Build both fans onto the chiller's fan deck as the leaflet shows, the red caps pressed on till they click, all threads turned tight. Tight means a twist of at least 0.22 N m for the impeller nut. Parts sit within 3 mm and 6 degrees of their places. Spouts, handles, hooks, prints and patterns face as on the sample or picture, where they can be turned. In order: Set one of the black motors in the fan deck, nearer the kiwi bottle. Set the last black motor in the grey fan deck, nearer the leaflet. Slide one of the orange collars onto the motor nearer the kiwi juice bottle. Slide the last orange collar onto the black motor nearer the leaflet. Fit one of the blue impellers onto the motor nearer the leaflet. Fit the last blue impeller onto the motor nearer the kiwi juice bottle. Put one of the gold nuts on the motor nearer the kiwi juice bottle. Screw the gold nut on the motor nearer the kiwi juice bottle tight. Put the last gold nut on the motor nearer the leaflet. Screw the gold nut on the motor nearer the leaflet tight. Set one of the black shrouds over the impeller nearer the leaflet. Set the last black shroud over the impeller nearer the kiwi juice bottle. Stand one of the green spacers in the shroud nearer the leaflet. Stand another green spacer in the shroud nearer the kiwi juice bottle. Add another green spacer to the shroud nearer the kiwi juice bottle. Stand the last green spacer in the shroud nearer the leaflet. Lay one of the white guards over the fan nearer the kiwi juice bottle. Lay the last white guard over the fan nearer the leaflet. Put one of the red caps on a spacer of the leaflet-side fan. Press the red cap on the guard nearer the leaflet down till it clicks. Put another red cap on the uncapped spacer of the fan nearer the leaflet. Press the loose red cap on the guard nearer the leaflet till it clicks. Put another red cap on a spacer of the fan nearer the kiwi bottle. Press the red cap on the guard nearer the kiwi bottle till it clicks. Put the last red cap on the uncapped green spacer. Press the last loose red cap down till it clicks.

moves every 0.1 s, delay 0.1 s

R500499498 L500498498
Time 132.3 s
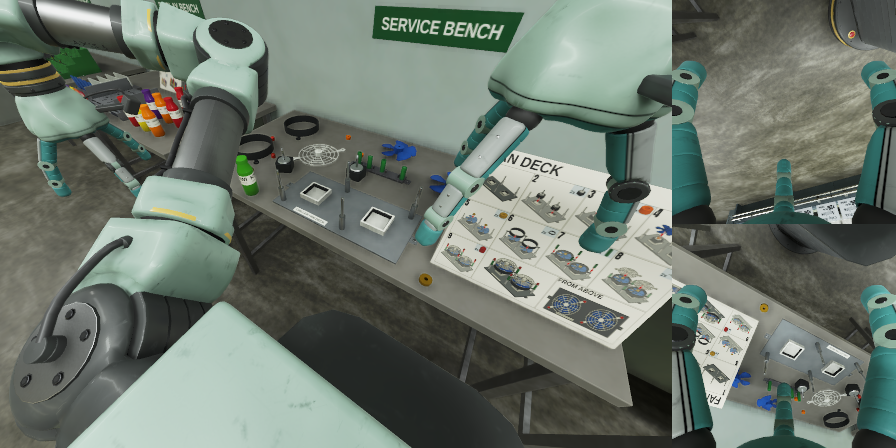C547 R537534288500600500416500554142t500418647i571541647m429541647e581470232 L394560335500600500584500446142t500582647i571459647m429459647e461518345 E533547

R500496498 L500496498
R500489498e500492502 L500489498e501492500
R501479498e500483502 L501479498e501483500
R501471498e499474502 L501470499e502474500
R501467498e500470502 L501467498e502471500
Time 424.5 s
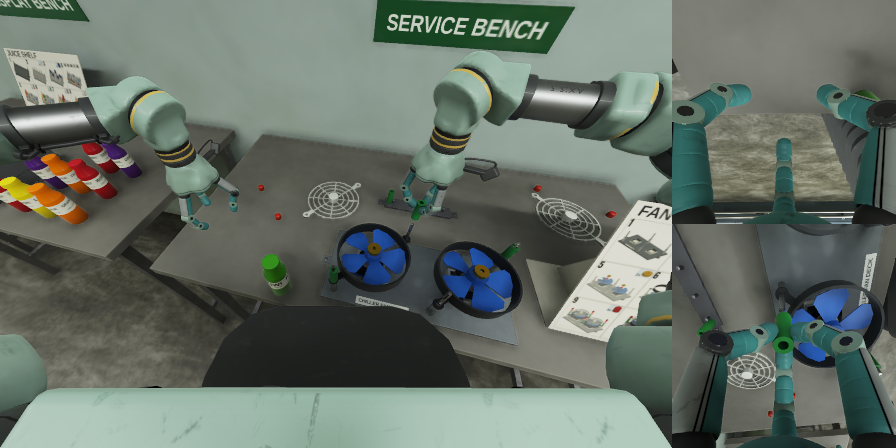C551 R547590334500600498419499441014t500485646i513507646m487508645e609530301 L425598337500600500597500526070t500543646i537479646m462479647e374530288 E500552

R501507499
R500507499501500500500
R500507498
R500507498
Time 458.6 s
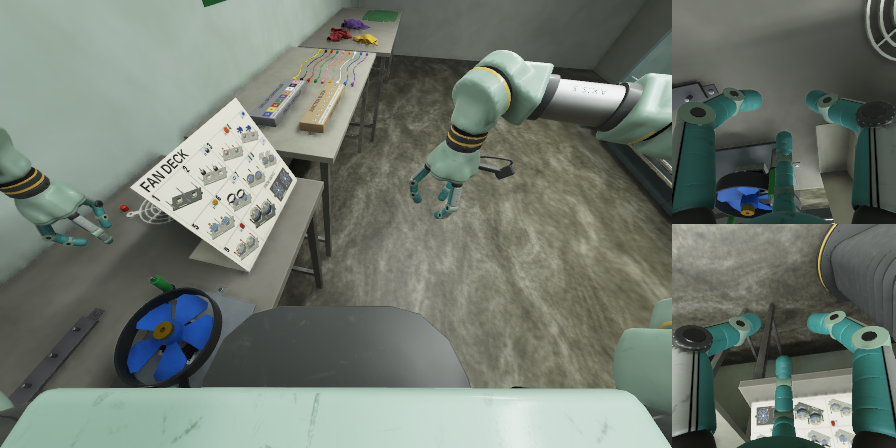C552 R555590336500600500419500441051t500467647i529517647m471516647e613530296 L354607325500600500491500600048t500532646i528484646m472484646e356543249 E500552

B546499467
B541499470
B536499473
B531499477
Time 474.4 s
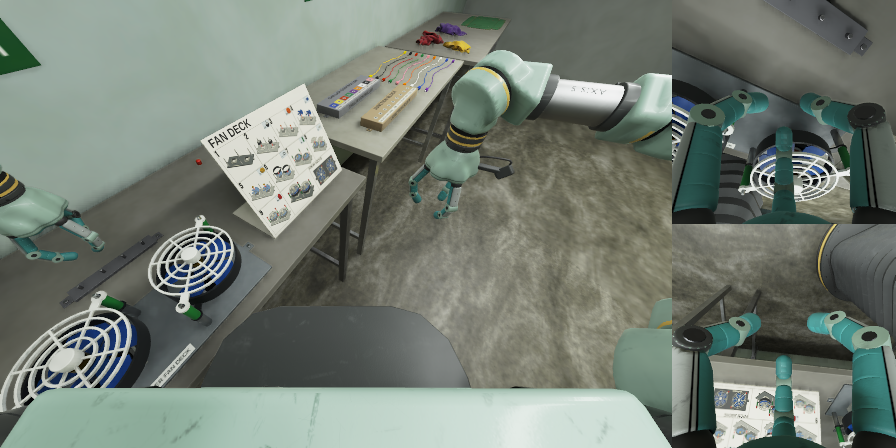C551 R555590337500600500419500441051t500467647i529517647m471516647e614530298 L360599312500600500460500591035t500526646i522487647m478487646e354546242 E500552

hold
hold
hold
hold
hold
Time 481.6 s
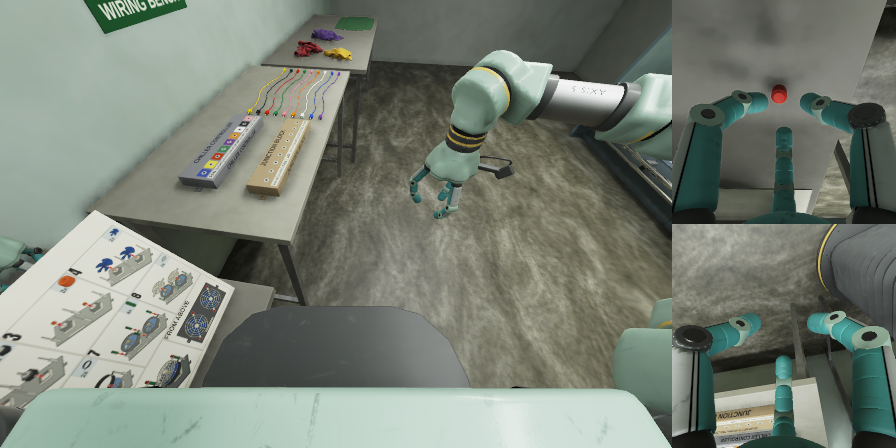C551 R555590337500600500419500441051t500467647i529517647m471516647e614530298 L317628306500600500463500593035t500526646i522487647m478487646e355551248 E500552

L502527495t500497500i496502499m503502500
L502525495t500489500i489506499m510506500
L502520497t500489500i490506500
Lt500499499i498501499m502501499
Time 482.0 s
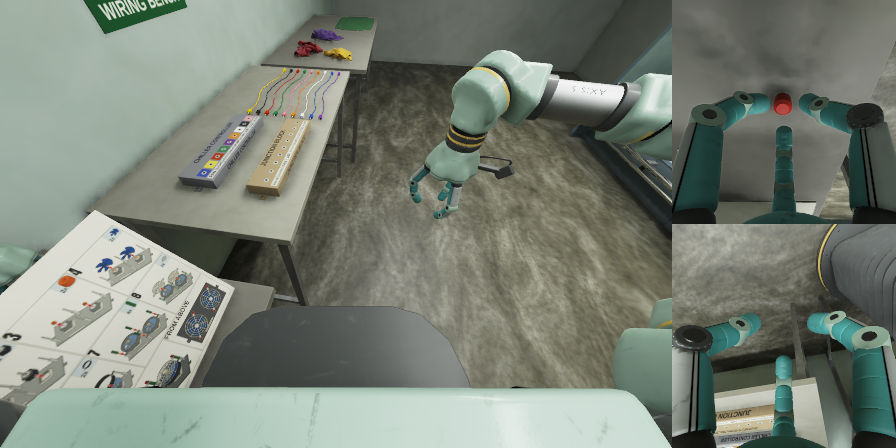C551 R555590337500600500419500441051t500467647i529517647m471516647e614530298 L317636305500600500463500593024t500520646i517490646m482490647e355553250 E500552

Lt500496498i494504497m507504497
Lt500493496i489506494m510505494
L501499499t500490496i488507494m512507494
Lt500491497
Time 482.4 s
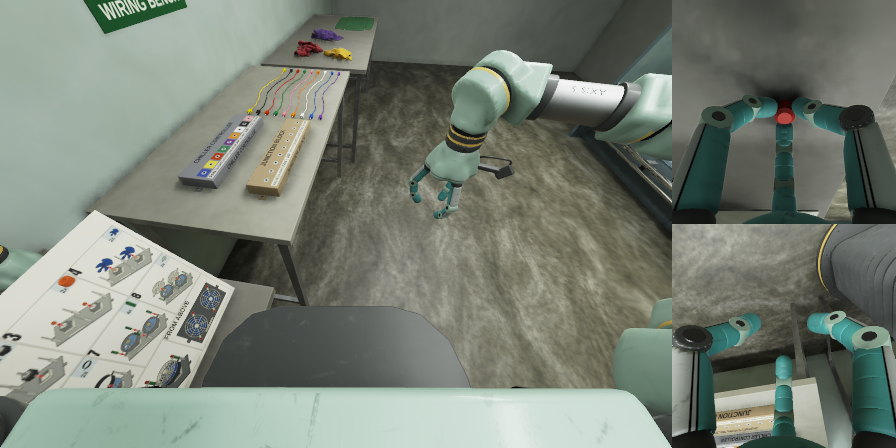C551 R555590337500600500419500441051t500467647i529517647m471516647e614530298 L317638305500600500463500593015t500517645i513493645m486492645e355553250 E500552

Lt500492497
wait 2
L501486499
L501472499
L501452499
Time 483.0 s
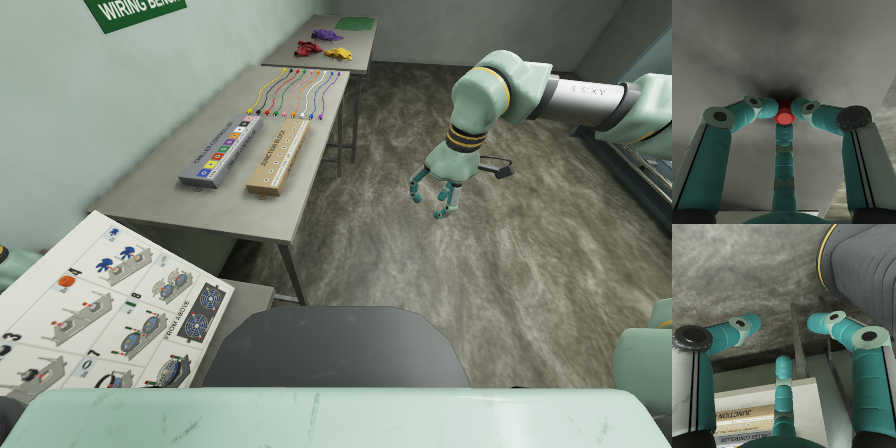C551 R555590337500600500419500441051t500467647i529517647m471516647e614530298 L317637305500600500463500593015t500516645i513493645m486493645e355553249 E500552

L502437498
L502427498
L504423499
L517429501500501500500
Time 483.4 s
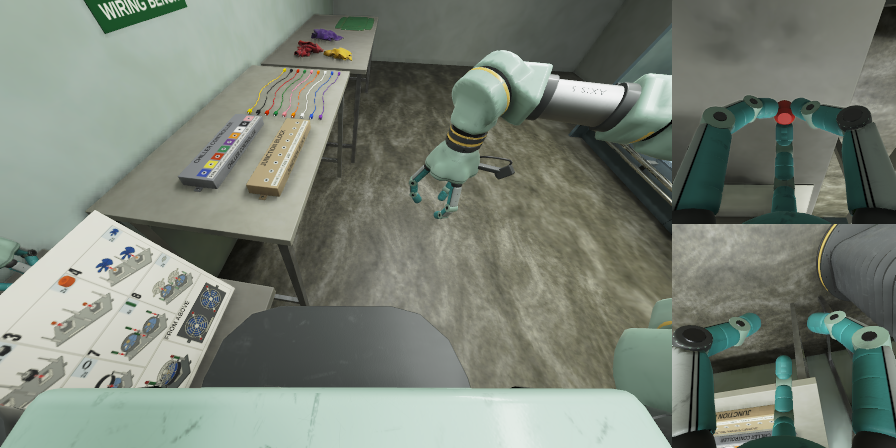C551 R555590337500600500419500441051t500467647i529517647m471516647e614530298 L318622305500600500463499593015t500516645i513493645m486493645e354549245 E500552

L534438505499503500500
L552455507499506500500
L565469510499509500500
L572483511500510500500
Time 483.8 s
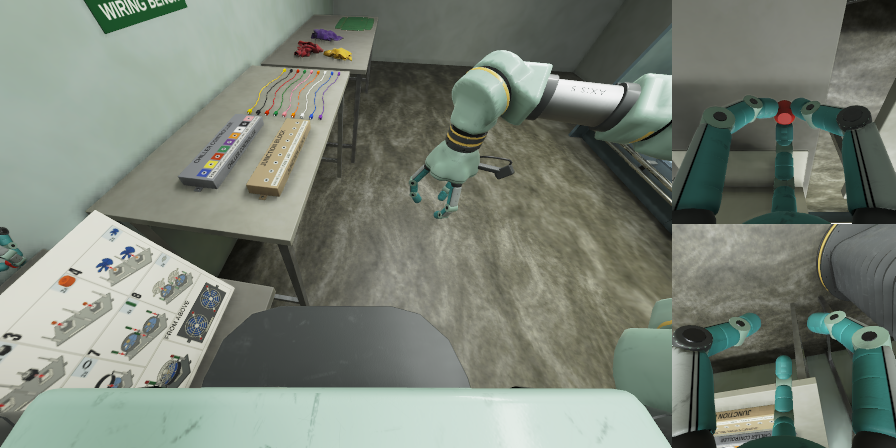C551 R555590337500600500419500441051t500467647i529517647m471516647e614530298 L328601307500600500466500594015t500516645i513493645m486493645e354546240 E500552

L574492511500510500500
L566498510500509499500
L555501507500507499500
L536501504
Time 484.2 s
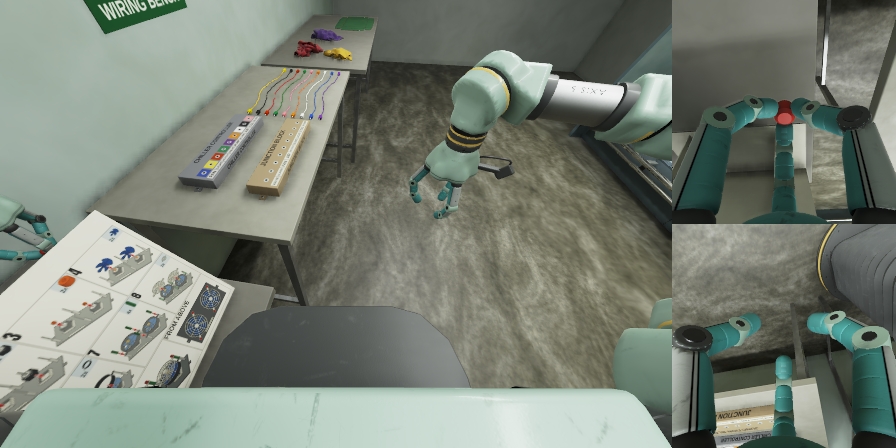C551 R555590337500600500419500441051t500467647i529517647m471516647e614530298 L346598310499600500475500597015t500516645i513493645m486493645e354546240 E500552

hold
hold
hold
Li489505495m511505495
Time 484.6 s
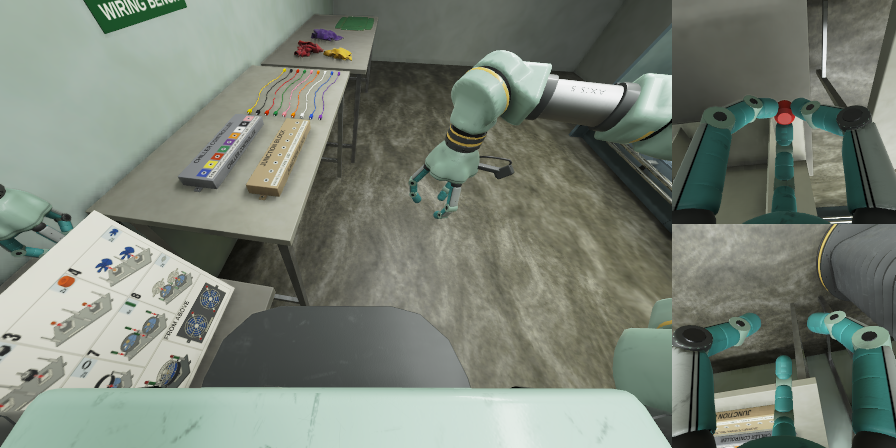C551 R555590337500600500419500441051t500467647i529517647m471516647e614530298 L355599311500600500479500598015t500516645i513493645m486493645e354546240 E500552

hold
hold
B497499507
B491498518
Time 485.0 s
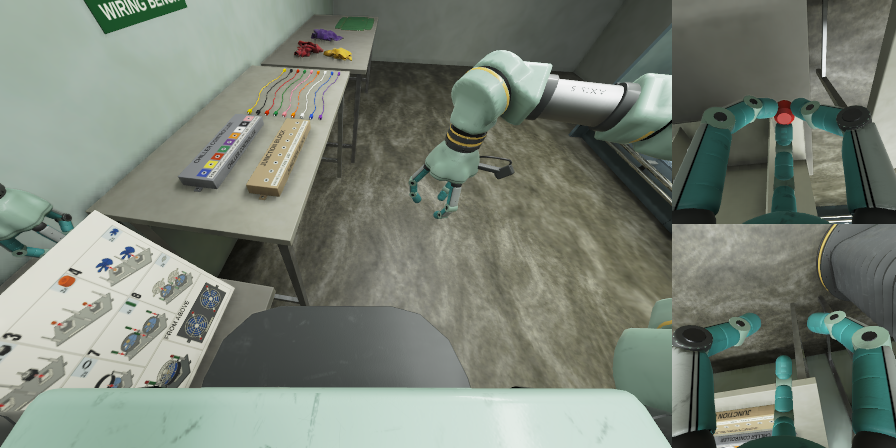C551 R555590337500600500419500441051t500467647i529517647m471516647e614530298 L355599311500600500479500598015t500516645i513492646m487492645e354546240 E500552

B483497532
B477496545
B472495556
B467493565
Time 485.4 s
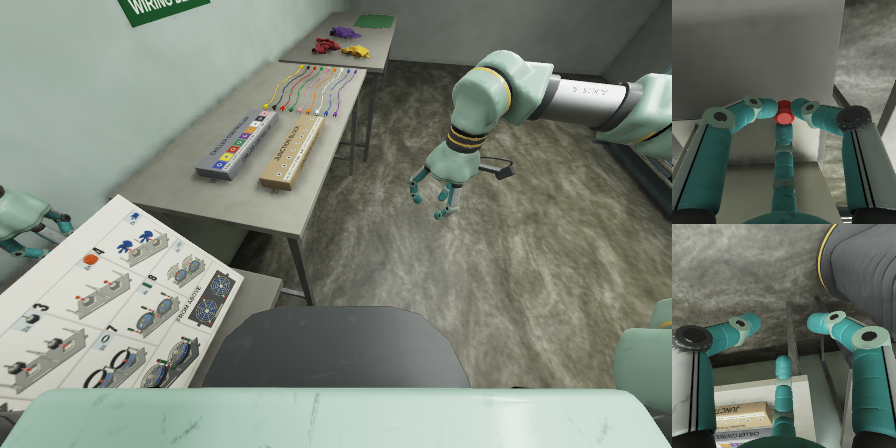C552 R555590336500600500419500441051t500467647i529517647m471516647e613529297 L355599310500600500479500598015t500516645i513492646m487492645e353546233 E500552

B463492572
B462491578
B461491580
B461491579
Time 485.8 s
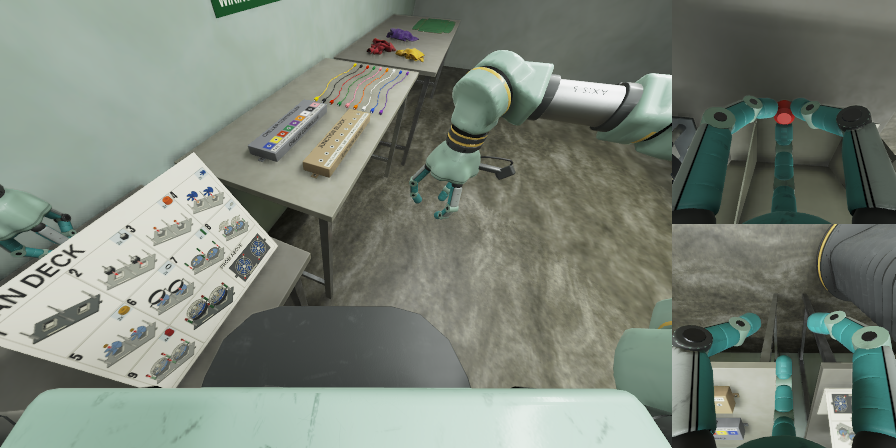C551 R555590336500600500419500441051t500467647i529517647m471516647e615530298 L356599311500600500479500598015t500516645i513492646m487492645e354546240 E500552

B462492576
B465492571
B468493564
B473495554
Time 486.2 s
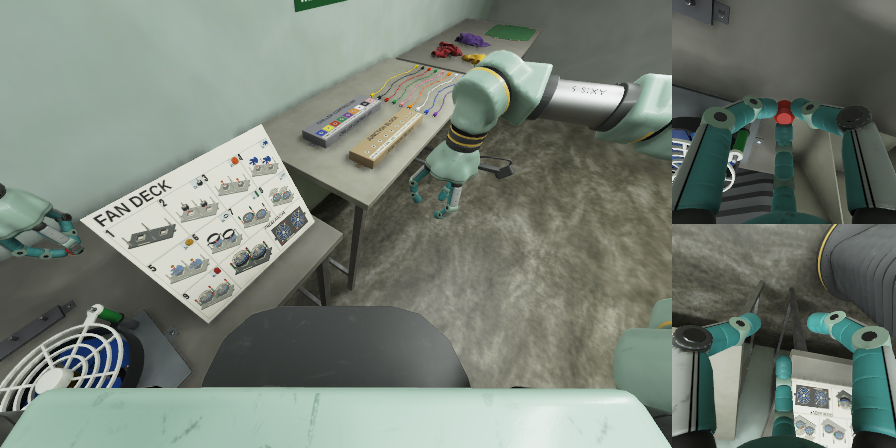C551 R555590337500600500419500441051t500467647i529517647m471516647e614530298 L355599311500600500479500598015t500516645i513492646m487492645e354546241 E500552

B479496543
B485497530
B492498517
hold
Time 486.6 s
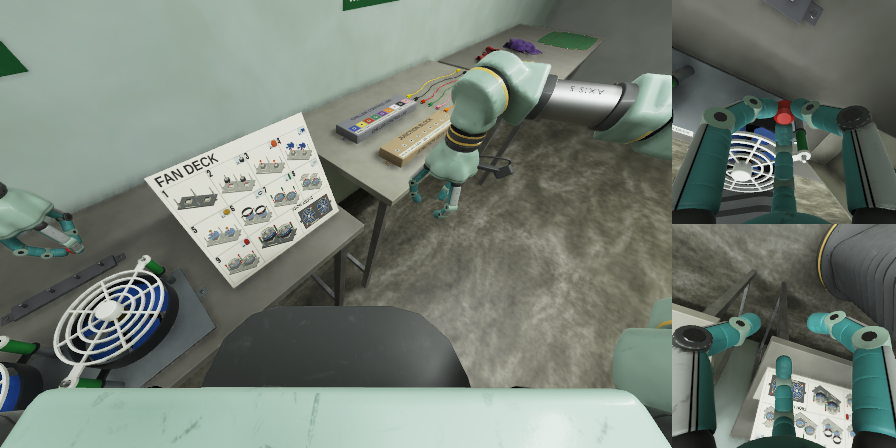C551 R555590338500600500419500441051t500467647i529517647m471516647e614530299 L355599312500600501479500598015t500516645i513492646m487492645e354546242 E500552

hold
hold
hold
hold
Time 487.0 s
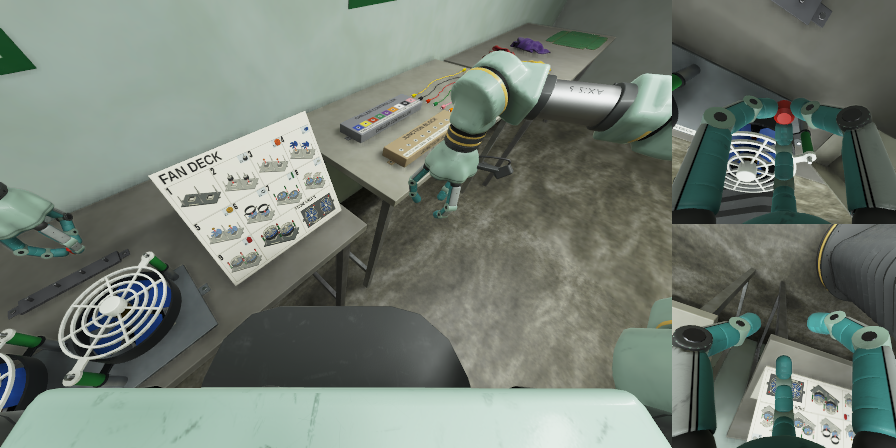C552 R555591337500600499419500441051t500467647i529517647m471516647e613530298 L355599311500600500479500598015t500516645i513492646m487492645e354546240 E500552

hold
hold
hold
hold
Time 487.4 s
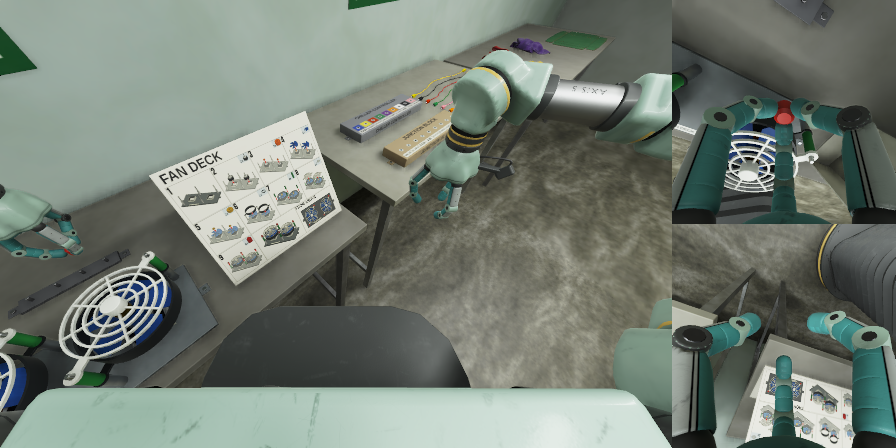C551 R555590337500600500419500441051t500467647i529517647m471516647e614530298 L355599311500600500479500598015t500516645i513492646m487492645e354546241 E500552

hold
hold
hold
L510496498
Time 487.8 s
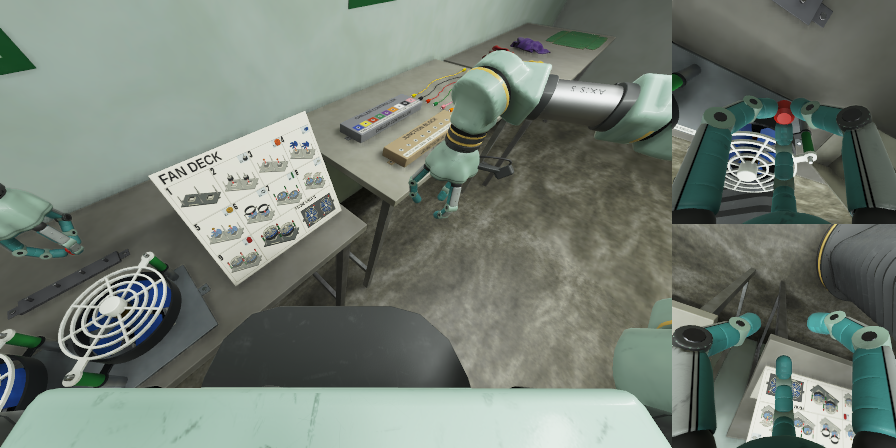C551 R555590337500600500419500441051t500467647i529517647m471516647e614530298 L355599311500600500479500598015t500516645i513492646m487492645e354546240 E500552

L522495499
L541495501
L556497501
L567499501
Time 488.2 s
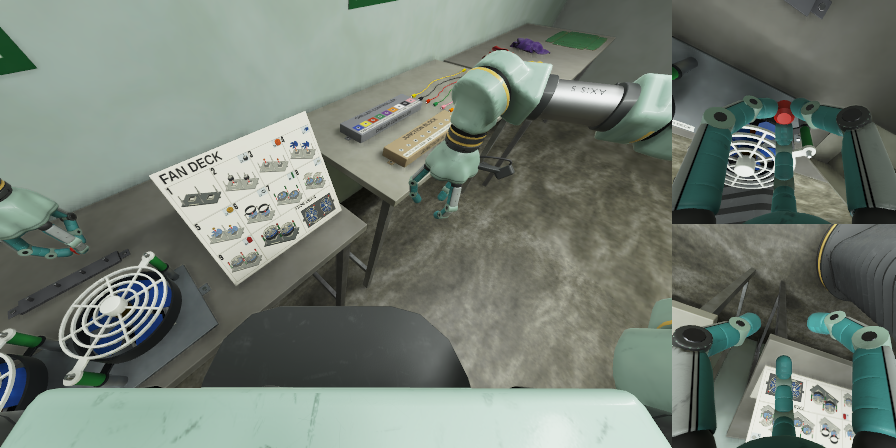C551 R555590337500600500419500441051t500467647i529517647m471516647e614530298 L362598312500600500479500598015t500516645i513492646m487492645e354546242 E500552

L571500500
L563500500
L551499499501500500500
L533499499
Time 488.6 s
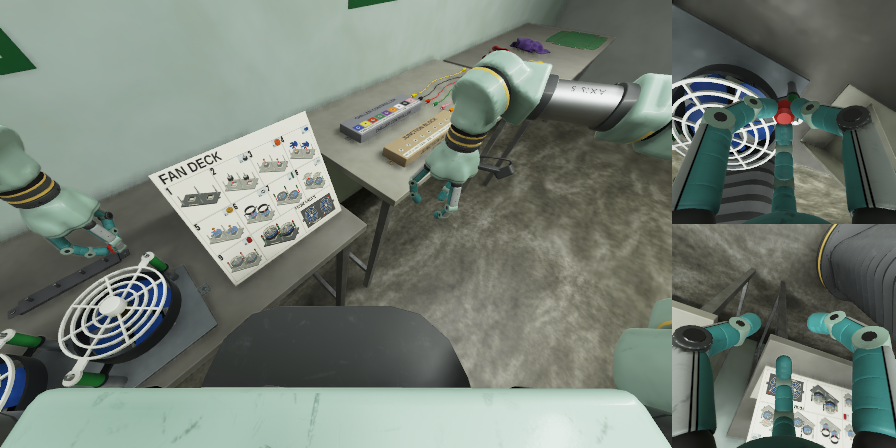C551 R555590337500600500419500441051t500467647i529517647m471516647e614530298 L380598312499600500479500598015t500516645i513492646m487492645e354546246 E500552

hold
hold
hold
hold
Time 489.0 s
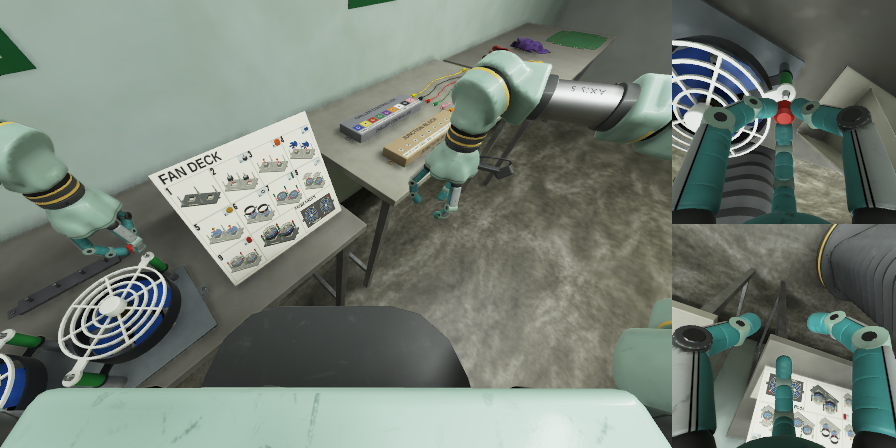C551 R555590337500600500419500441051t500467647i529517647m471516647e614530298 L388599312499600501479499598015t500516645i513492646m487492645e355546250 E500552

hold
L501500499
L501502500499500500500
L501504500
L501506500
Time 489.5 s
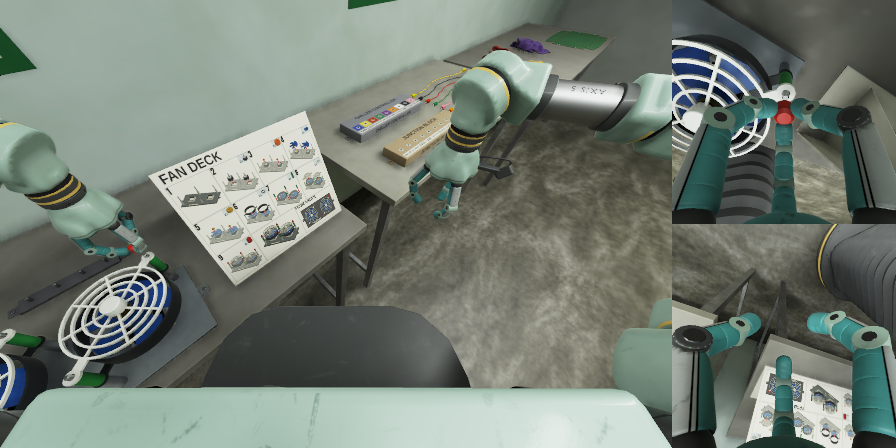C551 R555590337500600500419500441051t500467647i529517647m471516647e614530298 L388599312500600500479500598015t500516645i513492646m487492645e355546250 E500552

L501506500
L501506500
L501506500
L501507499499500500500
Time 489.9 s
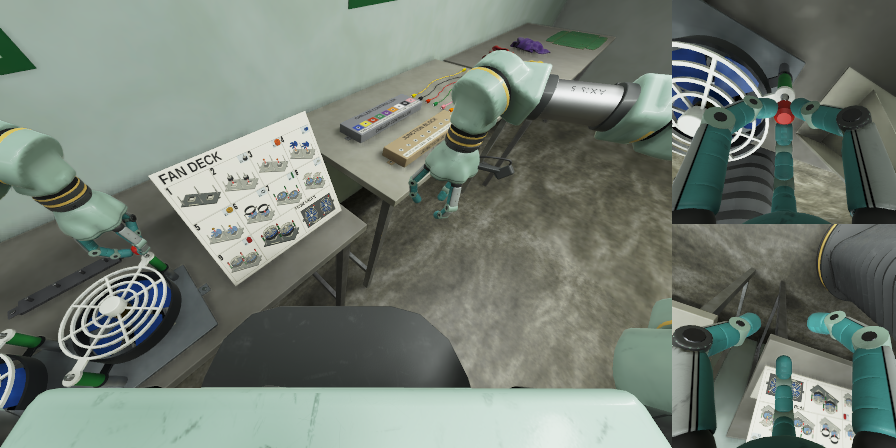C551 R555590337500600500419500441051t500467647i529517647m471516647e614530298 L388601313500600500479500598015t500516645i513492646m487492645e355547250 E500552

L502507499
L501507499
L501507499
L501507499
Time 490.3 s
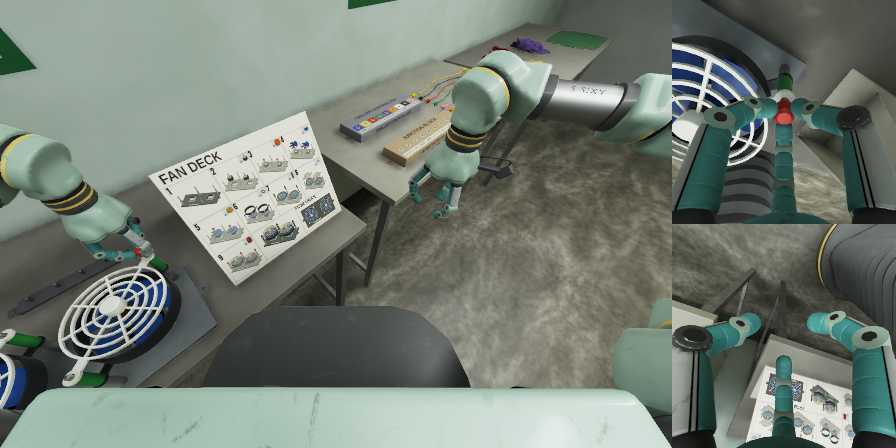C551 R555590337500600500419500441051t500467647i529517647m471516647e614530298 L388604313500600499479501598015t500516645i513492646m487492645e355547251 E500552

L501506498
L501505498i488506494m511504495
L501502499
L501500499
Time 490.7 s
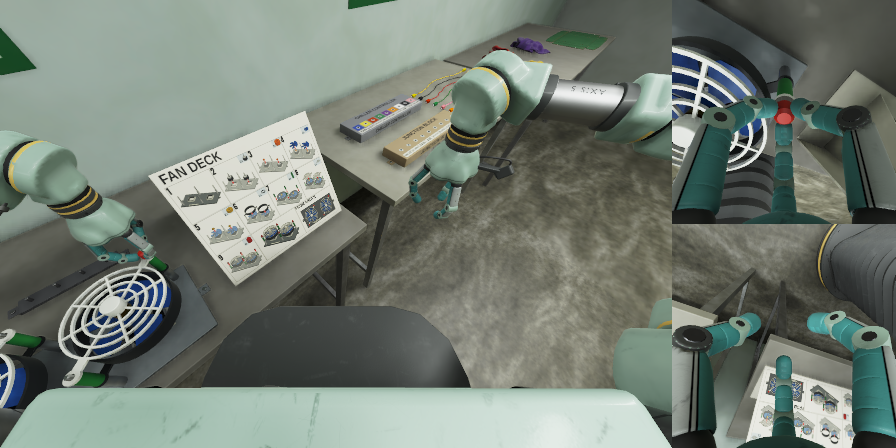C551 R555590337500600500419500441051t500467647i529517647m471516647e614530298 L388606313500600499479501598015t500516645i513492646m487492646e355548251 E500552

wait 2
L501500499t500495498i492504496m507503497
Lt500499499i498501499m502501499
L501499499t500501500i501499500m499499500
L501496499t500503500i502499500m498499500
L501490499i502499500m498499500
L501484499
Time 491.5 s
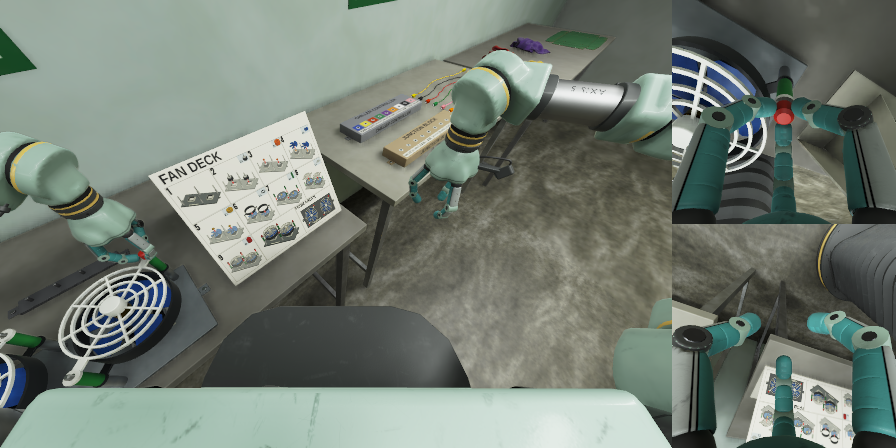C551 R555590337500600500419500441051t500467647i529517647m471516647e614530298 L388607313500600499479501598018t500517646i515491646m485491646e355548251 E500552

L501480499501500500500
L501481498t500498501i498501501m502502501
Lt500492501i497502501
L501493499m503502501
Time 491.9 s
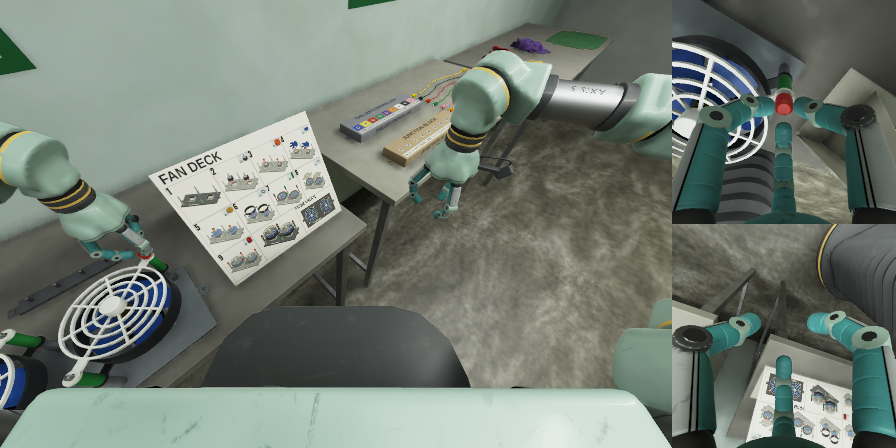C551 R555590337500600500419500441051t500467647i529517647m471516647e614530298 L388602313500600500479500598021t500519646i516491646m484490646e355547251 E500552

L501500499t500496500i496503500m504503500
L501504499t500498500i495503500m505503500
L501508499t500493497i490506495m510505495
L501510499t500499500i498501500m503501500
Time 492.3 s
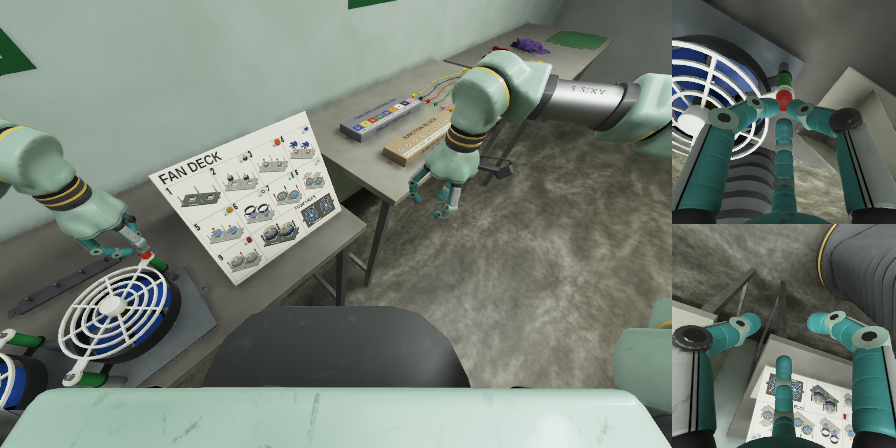C551 R555590337500600500419500441051t500467647i529517647m471516647e614530298 L388601313500600500479500598010t500512646i512493647m488493647e355547251 E500552

L501512499t500493496i490505494m510505494
L501513499t500502502i502499502m498499502
L501516499t500502501
L499518499t500502501i503498502m499499501
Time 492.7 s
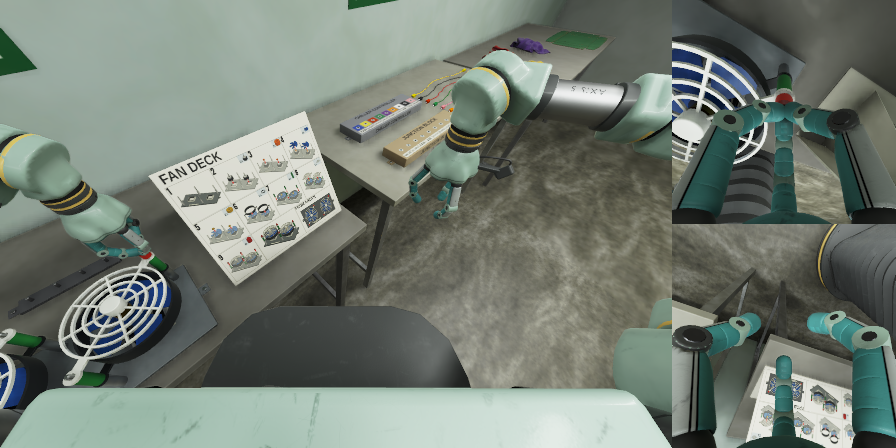C551 R555590337500600500419500441051t500467647i529517647m471516647e613530298 L388604313500600500479500598000t500508645i506497644m493496645e355548251 E500552

Lt500498499i498501500m505503497
L499517499i497501500m506503496
hold
hold
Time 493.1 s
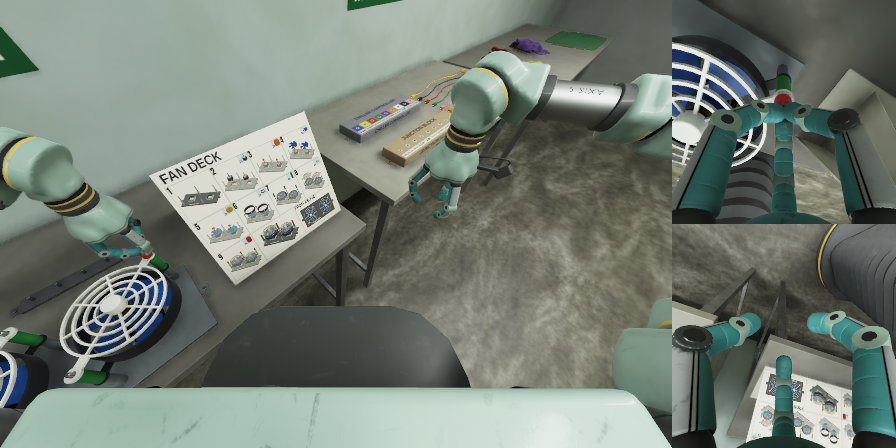C551 R554590337500600500419500441051t500467647i529517647m471516647e612530299 L388604314499600501478498598001t500508644i506496643m491495646e354548252 E500552

Li499502501
hold
L499514497
L499506497
L499495497
L493479498t500504501i505499502m501502498
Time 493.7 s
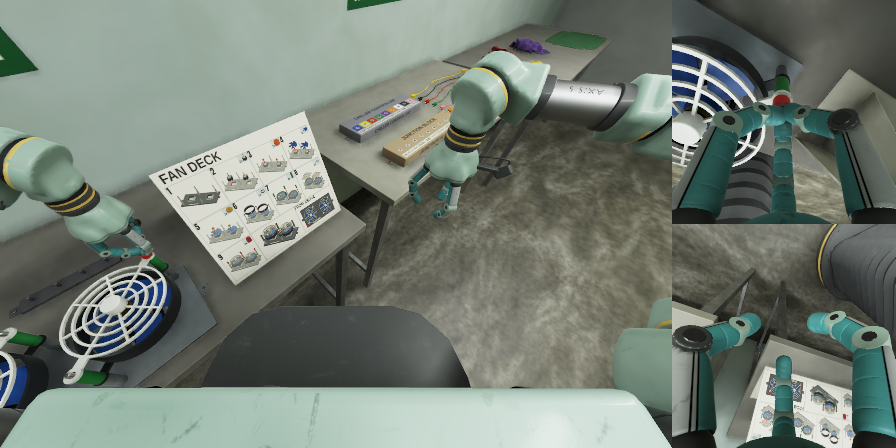C551 R554590337500600500419500441051t500467647i529517647m471516647e613530299 L388604314499600502478498598000t500507644i504496642m491494646e354548252 E500552

L485465499t500512502i513494504m493497500
L469465500500502500500t500516501i517491503m487492501
L456479501500505500500t500514501m486492502
L446499502500512500500
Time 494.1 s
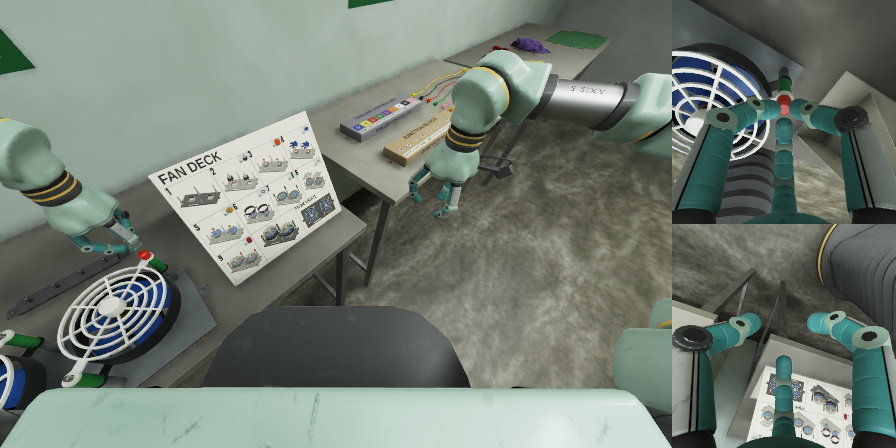C551 R555590336500600500419500441051t500467647i529517647m471516647e614530297 L383596313500600500480500598022t500520646i516491646m484491646e355546248 E500552

L441515504500519500500
L441526505500526500500
L444530504500528500500
L453528503500525501500
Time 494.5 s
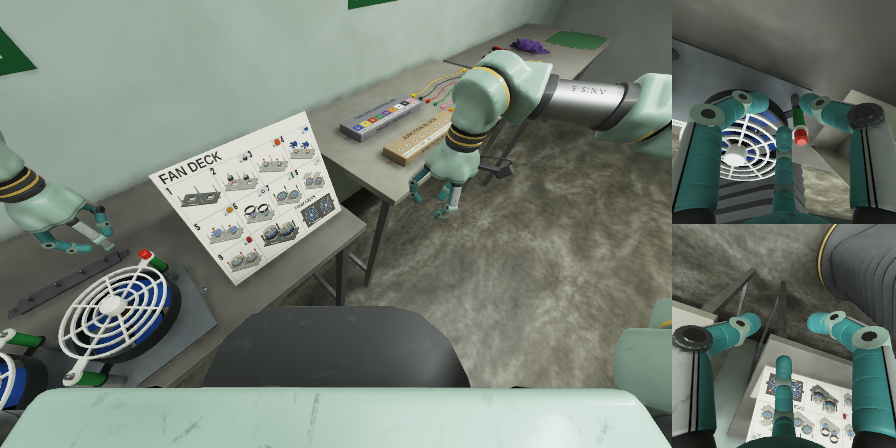C551 R555590337500600500419500441051t500467647i529517647m471516647e614530298 L365601315501600500499500600035t500525646i522487647m477487647e354547245 E500552

L464523501501519501500
L478514500
hold
hold
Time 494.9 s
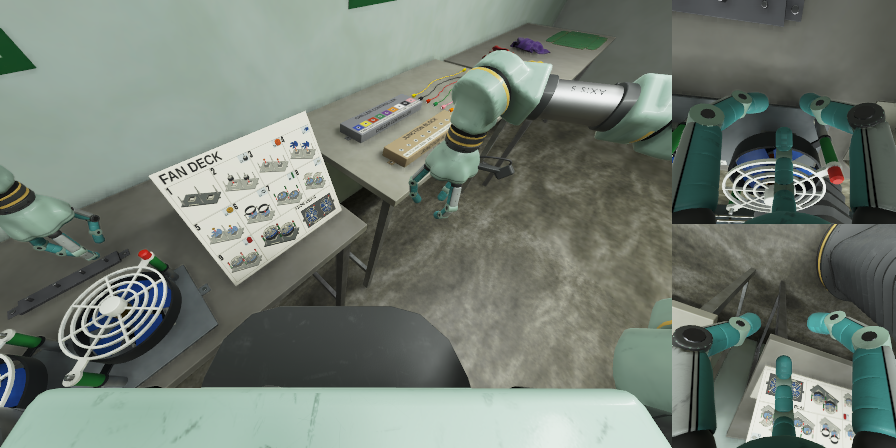C551 R555590337500600500419500441051t500467647i529517647m471516647e614530298 L354608316500600500519500598035t500525646i522487647m477487647e354548245 E500552

hold
hold
hold
B500502493
B501506482
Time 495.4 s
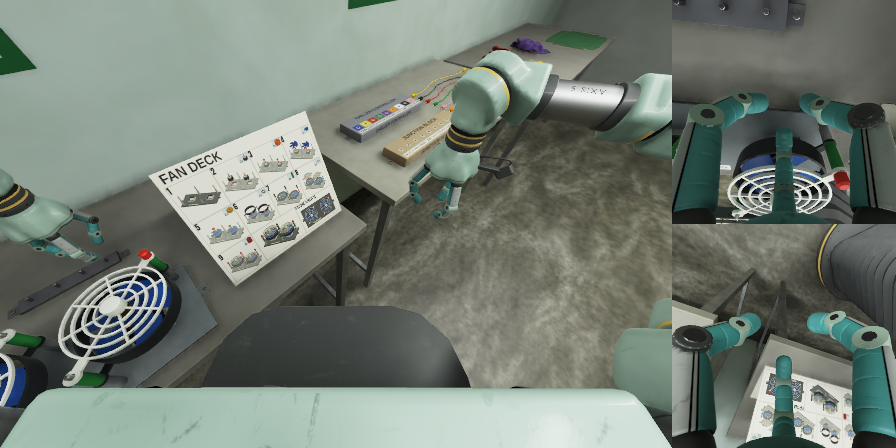C551 R555590337500600500419500441051t500467647i529517647m471516647e614530298 L353608316500600500519500598035t500525646i522487647m477487647e354548245 E500552

B501510468
B502514456
B502518444
B503521435
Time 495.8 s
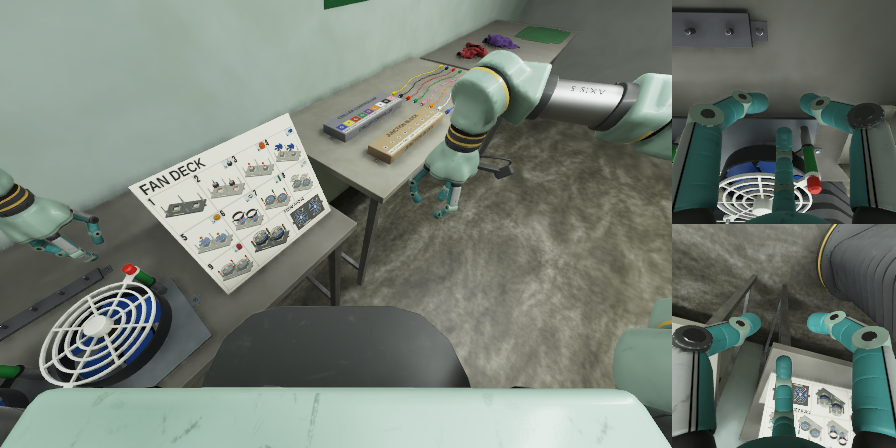C551 R555590337500600500419500441051t500467647i529517647m471516647e613530298 L353608316500600500519500598035t500525646i522487647m477487647e354548245 E500552

B504522428
B504524423
B504525421
B504525421
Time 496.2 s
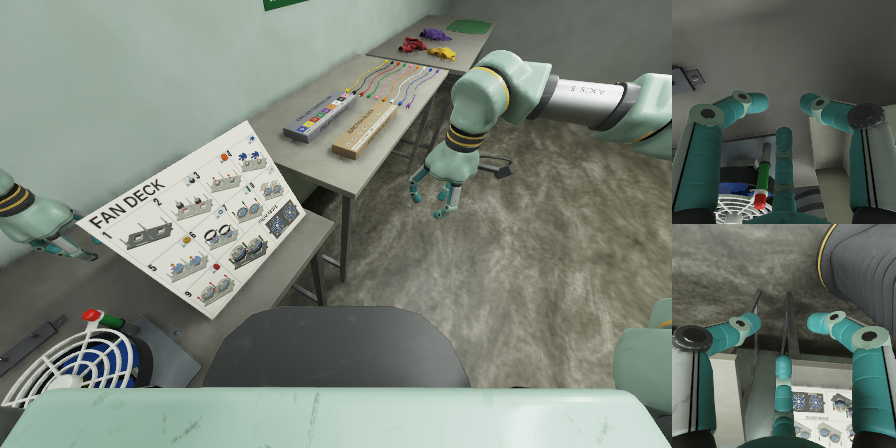C551 R555590337500600500419500441051t500467647i529517647m471516647e614530298 L353608316500600500519500598035t500525646i522487647m477487647e354548245 E500552

B504523424
B504522429
B503520436
B503517445
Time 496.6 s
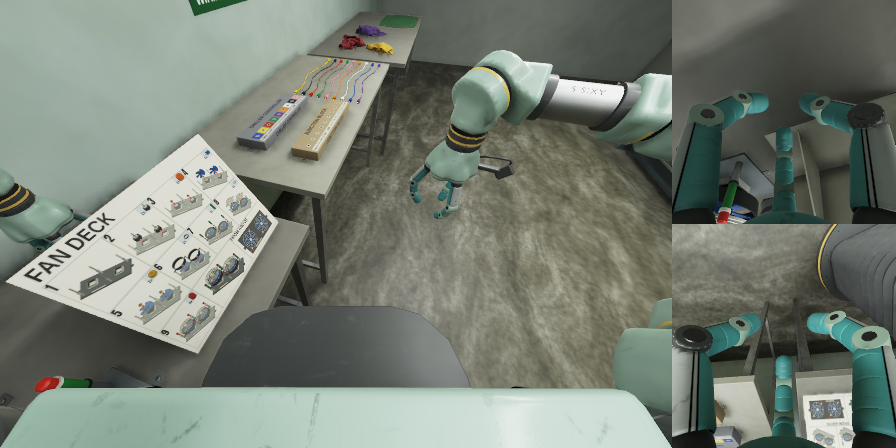C551 R555590337500600500419500441051t500467647i529517647m471516647e614530298 L354608316500600500519500598035t500525646i522487647m477487647e354548245 E500552

B502513456
B501510469
B500506482
hold
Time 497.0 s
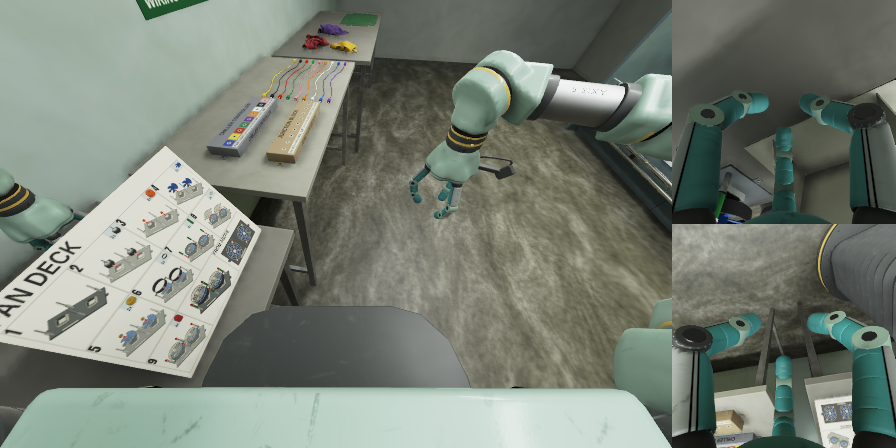C551 R555590336500600500419500441051t500467647i529517647m471516647e614530298 L354608316500600500519500598035t500526646i522487647m477487647e355548244 E500552

hold
hold
hold
hold
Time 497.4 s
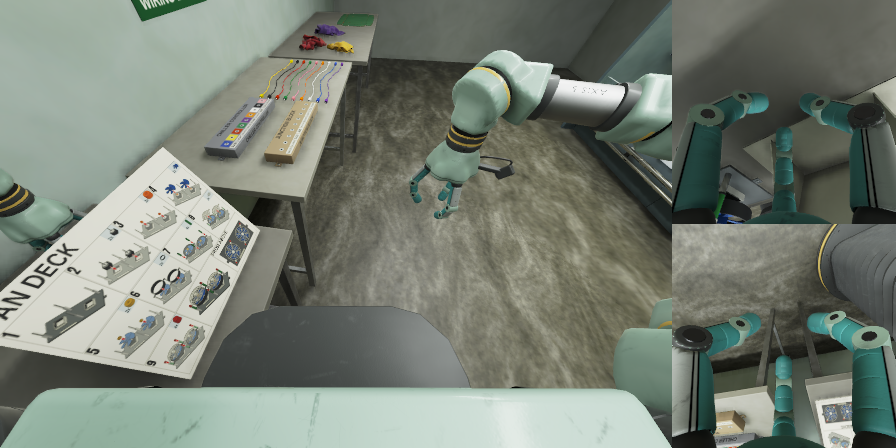C551 R555590337500600500419500441051t500467647i529517647m471516647e614530298 L353608316500600500519500598035t500526646i522487647m477487647e354548245 E500552

hold
hold
hold
hold
L492494497
